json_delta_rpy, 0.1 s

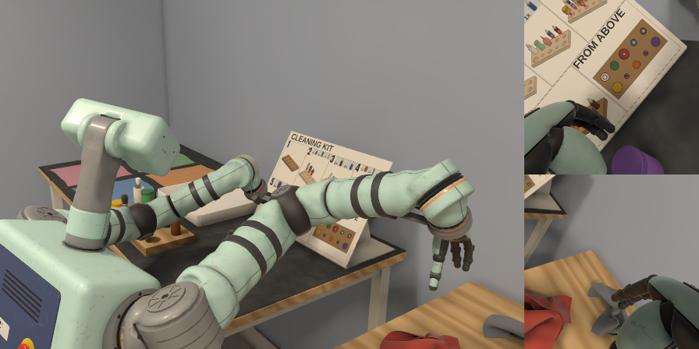R 527 -440 1032, 0 0 -100, 100 0 0, 81, tips 13 -10 103, 18 89 104, 3 90 105. L 726 133 869, -1 0 -100, -97 26 1, 68, tips 13 1 104, 17 -79 105, 3 -80 105. Base. Camera -238 -751 1461, 68 66 -32, 70 -72 0

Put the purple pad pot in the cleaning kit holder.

{"left": {"position": {"x": -0.1, "y": 0.3, "z": -7.7}}}
